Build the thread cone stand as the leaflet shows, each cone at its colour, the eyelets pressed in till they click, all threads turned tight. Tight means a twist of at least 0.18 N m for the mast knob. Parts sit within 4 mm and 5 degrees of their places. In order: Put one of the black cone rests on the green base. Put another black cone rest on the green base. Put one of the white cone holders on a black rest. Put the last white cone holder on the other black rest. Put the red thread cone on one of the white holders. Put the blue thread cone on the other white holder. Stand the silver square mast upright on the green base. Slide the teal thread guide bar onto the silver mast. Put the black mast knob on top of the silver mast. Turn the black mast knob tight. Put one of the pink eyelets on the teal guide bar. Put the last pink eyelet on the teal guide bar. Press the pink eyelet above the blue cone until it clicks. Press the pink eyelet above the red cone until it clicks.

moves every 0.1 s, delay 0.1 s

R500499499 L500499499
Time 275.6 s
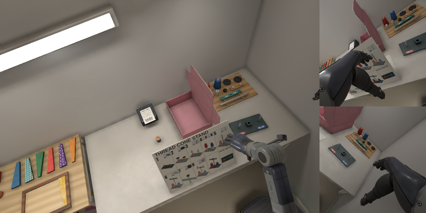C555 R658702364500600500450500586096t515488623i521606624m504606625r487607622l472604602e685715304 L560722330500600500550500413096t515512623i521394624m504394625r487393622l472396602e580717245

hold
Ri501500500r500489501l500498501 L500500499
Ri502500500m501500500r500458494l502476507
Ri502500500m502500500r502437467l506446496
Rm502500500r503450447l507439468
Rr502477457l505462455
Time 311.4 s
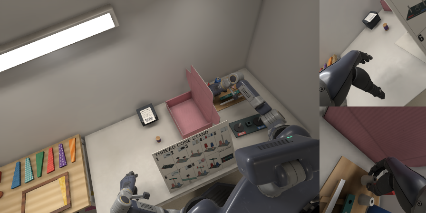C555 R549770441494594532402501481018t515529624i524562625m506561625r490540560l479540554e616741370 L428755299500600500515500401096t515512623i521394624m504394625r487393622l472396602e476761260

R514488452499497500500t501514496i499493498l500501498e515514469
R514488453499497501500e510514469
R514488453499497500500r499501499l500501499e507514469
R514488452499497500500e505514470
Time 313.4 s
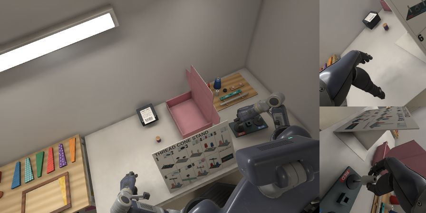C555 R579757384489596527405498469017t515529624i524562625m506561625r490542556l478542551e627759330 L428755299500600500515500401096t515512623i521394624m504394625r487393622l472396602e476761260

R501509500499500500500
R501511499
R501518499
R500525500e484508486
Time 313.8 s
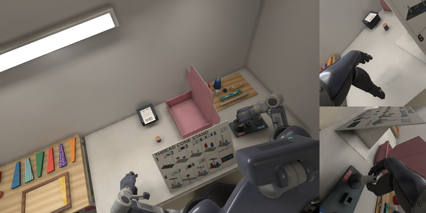C555 R580762385489596525405498469017t515529624i524562625m506561625r490542556l478542551e625760329 L428755299500600500515500401096t515512623i521394624m504394625r487393622l472396602e476761260

R500524500
R501519499t500510497i499494498m500495498
R501511499t500503499i499498499m500498499
Rt500499500i500501500m500501500
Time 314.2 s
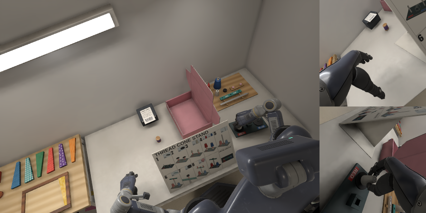C555 R580772385489596525405498469018t515529624i524562625m506561625r490542556l478542551e619764322 L428755299500600500515500401096t515512623i521394624m504394625r487393622l472396602e476761260

Rt500498500i500502500m500502500
Rt500497500i500503500m500503500
Rt500496500i500504500m500504500
Rt500494500i500508500m500510500r500500503l500499501
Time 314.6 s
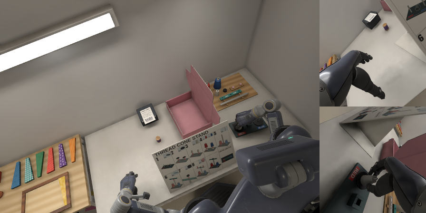C555 R580772385489596525405498469024t515526624i524565625m506564625r490542556l478542551e619764322 L428755299500600500515500401096t515512623i521394624m504394625r487393622l472396602e476761260

Rt500496500m500508500r500499504l501498505
Rr500498507l500499504
Rl500499503
Rr500499505l500500502
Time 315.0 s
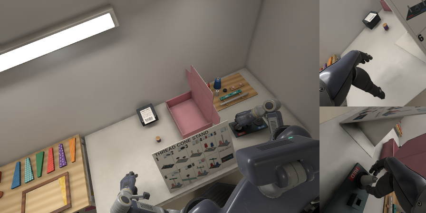C555 R580772385489596525405498469036t515522624i524572625m506572625r490541562l478540555e619764322 L428755299500600500515500401096t515512623i521394624m504394625r487393622l472396602e476761260

Rr500500502
Rr500500502l501500502
hold
Rl500500502
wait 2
R500492500l501499501
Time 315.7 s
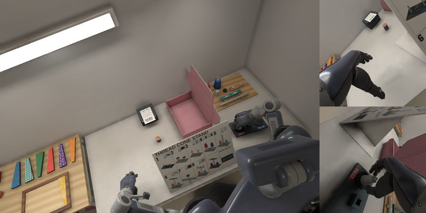C555 R580772385489596525405498469036t515521624i524573625m506572625r490540566l478540559e619764322 L428755299500600500515500401096t515512623i521394624m504394625r487393622l472396602e476761260

R500484503t500499500i500501500m500501500
R500479513500503500500
R498479525501507500500
R496486537501510500500
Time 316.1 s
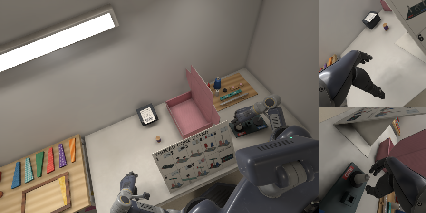C555 R579765389491596526404498472038t515521624i524573625m506573625r490540566l479539560e624761327 L428755299500600500515500401096t515512623i521394624m504394625r487393622l472396602e476761260

R494494545501512500500
R494497548501513500500
R495497548501514500500e510486530
R496498547501514500500
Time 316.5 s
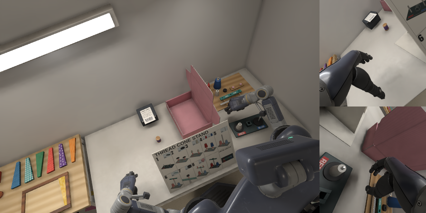C555 R572762407495596527401498489038t515520624i524573625m506573625r490540566l479539560e628755342 L428755299500600500515500401096t515512623i521394624m504394625r487393622l472396602e476761260

R495498547501513499500
R495498548502513499500
R495498548502513499500
R495498548501513500500
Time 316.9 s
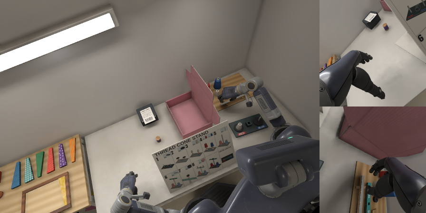C555 R566761428502596528400499509038t515520624i524573625m506573625r490540566l479539560e627749356 L428755299500600500515500401096t515512623i521394624m504394625r487393622l472396602e476761260

R495498548501513500500e494482530
R496499545502513499500e493482528
R497500540502511499500e491484524
R498502528501508499500
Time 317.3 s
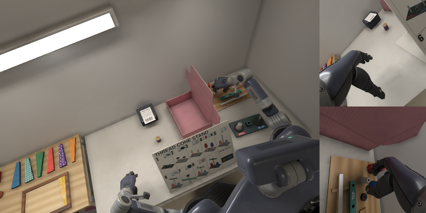C555 R560760447507596528404499528038t515520624i524574625m506573625r490540566l479539560e621741368 L428755299500600500515500401096t515512623i521394624m504394625r487393622l472396602e476761260

R500504517501506499500
R501503507
hold
hold
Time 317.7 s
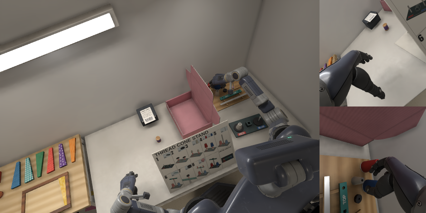C555 R558761454510595528406500534038t515520624i524574625m506573625r490540566l479539560e617738373 L428755299500600500515500401096t515512623i521394624m504394625r487393622l472396602e476761260

hold
hold
R500508499
R501516499
R501523499499500500500
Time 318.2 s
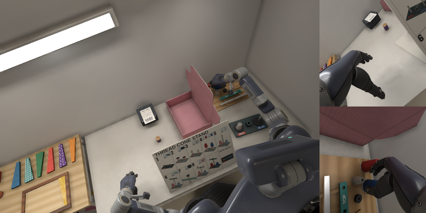C555 R558764454510595528406500534038t515520624i524574625m506573625r490540566l479539560e617739371 L428755299500600500515500401096t515512623i521394624m504394625r487393622l472396602e476761260

R501526499t500504500i499496500m500496500
R500524498i499495500m500495500
R500518499t500504500m500495500
R500510499t500504500i500496500m500495500
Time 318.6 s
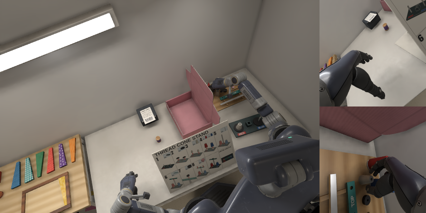C555 R558773454510596527406500534032t515523624i523570625m506570625r490540566l479539560e616742369 L428755299500600500515500401096t515512623i521394624m504394625r487393622l472396602e476761260

Ri500496500m500495500
Rt500503500i500496500m500495500
Rt500503500i500495500m500495500
Rt500504500i500496500m500495500
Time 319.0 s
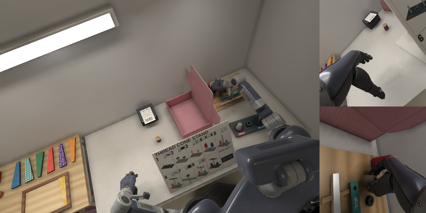C555 R558776454510596528406500534023t515527624i523565625m506564625r490540566l479539560e616743369 L428755299500600500515500401096t515512623i521394624m504394625r487393622l472396602e476761260

Rt500499500i500495500m501500500
Rt501505499i500499500m500498499l500500499
Rt501511497i500497498m500496497r500500497l500500498
Rt502514496i499497498m500494497l501500497
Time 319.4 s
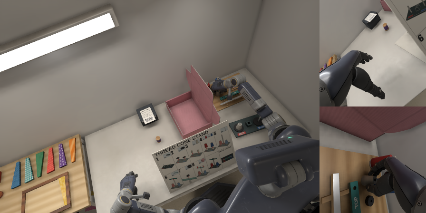C555 R558776454510596528406500534021t515527624i524563626m506562626r490540566l479539559e616743369 L428755299500600500515500401096t515512623i521394624m504394625r487393622l472396602e476761260

Rt501510497m500495498r500500497
R500498499t501510498i499495499r500500497l501501497
R500490499m500494498r500500497
R500480499r500500497l500500498
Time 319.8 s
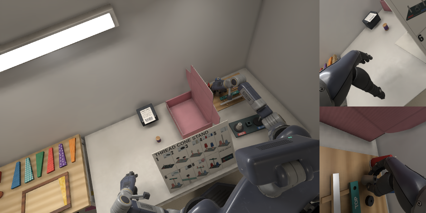C555 R558776454510596527406500534019t515528624i523563625m506562625r490540562l479539556e616743369 L428755299500600500515500401096t515512623i521394624m504394625r487393622l472396602e476761260

R501468498t501511497r500500497l500500498
R502459497500501500500m499494498l500500498e508484509
R505461491500505500500t501512497r500501498l500501498e510488504
R508469484500510500500i499494498r500501498l500501498e510496497
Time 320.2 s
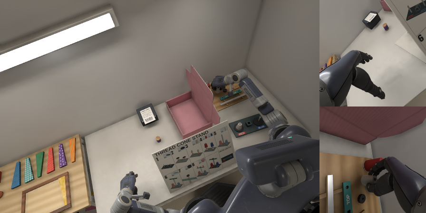C555 R559763454510596528406500535019t515528624i524563625m507562625r490540559l479540553e617739372 L428755299500600500515500401096t515512623i521394624m504394625r487393622l472396602e476761260

R511482479500514500500t501512497m500493498
R514493475500517500500t501514496i499493498m500493497r499501499l500501499
R515499473500518500500
R515500473500518500500r499501499l500501499
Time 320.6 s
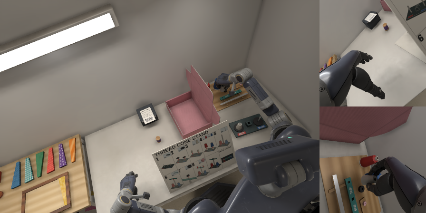C555 R565755446515596525415500552019t515528624i524563625m506562625r490541557l479541552e622741368 L428755299500600500515500401096t515512623i521394624m504394625r487393622l472396602e476761260

R515500473500518500500r500502499
R515500472499518500500
R515500472499518500500
R515499473500518500500
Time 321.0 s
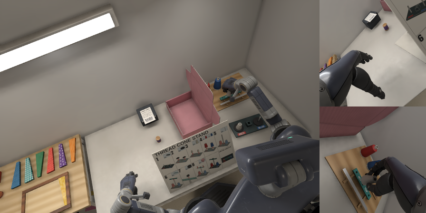C555 R574755436521596520432499574019t515529624i524563625m506562625r490543556l478542551e624748359 L428755299500600500515500401096t515512623i521394624m504394625r487393622l472396602e476761260

R515499473500518500500
R515500473499518500500e498508486
R515500473499518499500
R515500473499518499500
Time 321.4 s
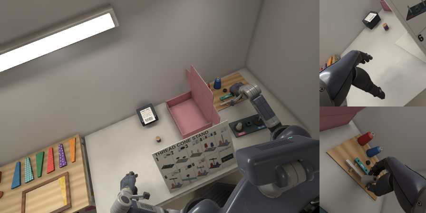C555 R583755426525596514455499589019t515529624i524563625m506562625r490543556l478542551e624753351 L428755299500600500515500401096t515512623i521394624m504394625r487393622l472396602e476761260

R515500473500518500500
R516499473500518500500
R516499473499517500500
R516500473499518500500
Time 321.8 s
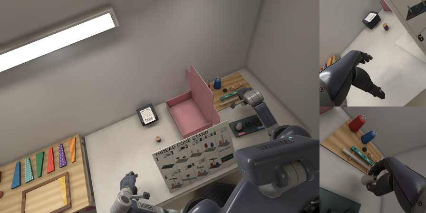C555 R592755415528596506481499598019t515529624i524563625m506562625r490543556l478542551e622757344 L428755299500600500515500401096t515512623i521394624m504394625r487393622l472396602e476761260

R516500472500518500500e495506489
R516500472500518499500e496505489
R516500473499518499500
R515500474499518500500
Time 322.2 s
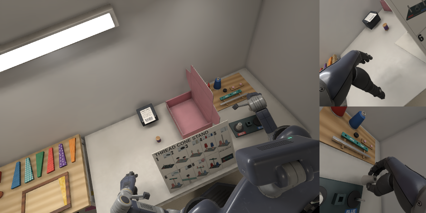C555 R601755405529596499508499600019t515529624i524563625m506562625r490543556l478542551e620760338 L428755299500600500515500401096t515512623i521394624m504394625r487393622l472396602e476761260

R514499476500516500500
R513500479500514500500e476509492
R509504485499510500500e472510491
R504507490499505500500e482507491
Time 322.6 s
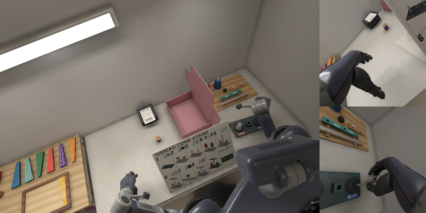C555 R609755396527596492532499595019t515529624i524563625m506562625r490543556l478542551e615763333 L428755299500600500515500401096t515512623i521394624m504394625r487393622l472396602e476761260

R502504496
R502501499
R501500500500500499500
hold
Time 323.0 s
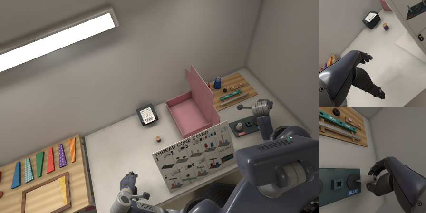C555 R611757394527596490537500593019t515529624i524563625m506562625r490543556l478542551e611765329 L428755299500600500515500401096t515512623i521394624m504394625r487393622l472396602e476761260

hold
R500503497501500501500
R499507496501500502500
R499509497
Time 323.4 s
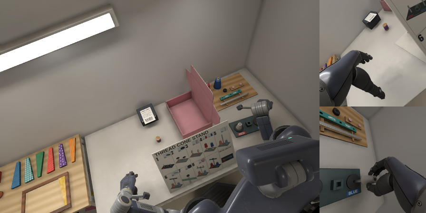C555 R611758394527596490537499593019t515529624i524563625m506562625r490543556l478542551e610766328 L428755299500600500515500401096t515512623i521394624m504394625r487393622l472396602e476761260

R500512498
R501520499
R500525499
R500525499
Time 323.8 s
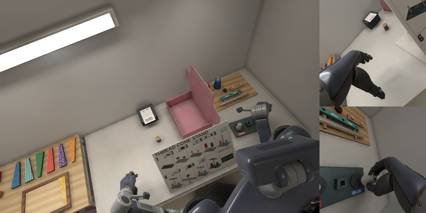C555 R610764393526596490537500593019t515529624i524563625m506562625r490543556l478542551e604768320 L428755299500600500515500401096t515512623i521394624m504394625r487393622l472396602e476761260

R500521499t500510497i499495498m500495498
R500512499t500503499i500498499m500498499
Rt500499500i500501500m500501500
R501500499t501498500i500502500m500501500
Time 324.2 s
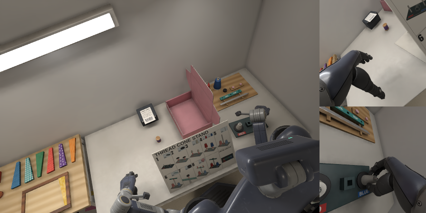C555 R610772393526596490537500593019t515529624i524563625m506563625r490543556l478542551e595768311 L428755299500600500515500401096t515512623i521394624m504394625r487393622l472396602e476761260

Rt501497500i500503500m500503500
Rt500496500i500504500m500504500
Rt500494500i500507500m500509500r500498504l500499504
Rt500496500m500507500r500499504l500499503
